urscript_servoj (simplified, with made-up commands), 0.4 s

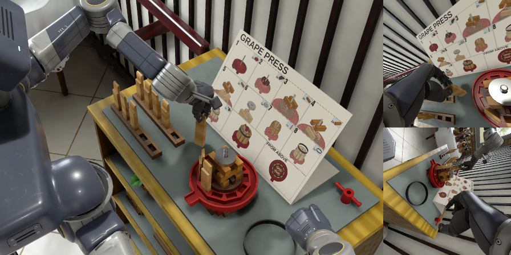R joints 87 84 -71 72 124 -87 -115, 466 -459 237, 57 1 -82, -2 100 0, 29, tips 15 16 125, 15 77 125, 6 43 74, -10 41 66, -21 39 60. L joints 4 101 -94 89 66 -97 107, 496 -18 198, 0 0 -100, -92 -40 0, 2, tips 15 -38 124, 22 -55 126, 6 -55 125, -10 -41 57, -22 -41 52. Torso joints 601. Base. Camera -27 -725 1143, 38 55 -75, 82 -57 0
right: servoj([1.5115, 1.4628, -1.2444, 1.2635, 2.1585, -1.5106, -2.0107])
right: rq_move(179)
right: set_thumb([0.015, 0.016, 0.125])
right: set_index([0.015, 0.077, 0.125])
right: set_middle([0.006, 0.043, 0.074])
right: set_ring([-0.010, 0.041, 0.066])
right: set_little([-0.021, 0.039, 0.060])
left: servoj([0.0730, 1.7643, -1.6408, 1.5522, 1.1515, -1.7013, 1.8595])
left: rq_move(250)
left: set_thumb([0.015, -0.038, 0.124])
left: set_index([0.022, -0.055, 0.126])
left: set_middle([0.006, -0.055, 0.125])
left: set_ring([-0.010, -0.041, 0.057])
left: set_little([-0.022, -0.041, 0.052])
set_torso([0.601])
set_base([0.000, 0.000, 0.0000])

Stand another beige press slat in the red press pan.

right: servoj([1.5126, 1.4636, -1.2434, 1.2663, 2.1594, -1.5107, -2.0091])
right: rq_move(178)
right: set_thumb([0.015, 0.017, 0.125])
right: set_index([0.015, 0.076, 0.125])
right: set_middle([0.006, 0.044, 0.074])
right: set_ring([-0.010, 0.041, 0.065])
right: set_little([-0.021, 0.038, 0.060])
left: servoj([-0.2251, 1.7084, -1.6718, 1.0704, 1.1159, -1.7396, 1.8404])
left: rq_move(255)
left: set_thumb([0.019, -0.066, 0.111])
left: set_index([0.020, -0.039, 0.119])
left: set_middle([0.005, -0.042, 0.118])
left: set_ring([-0.011, -0.042, 0.056])
left: set_little([-0.022, -0.042, 0.051])
set_base([0.000, 0.000, -0.0001])
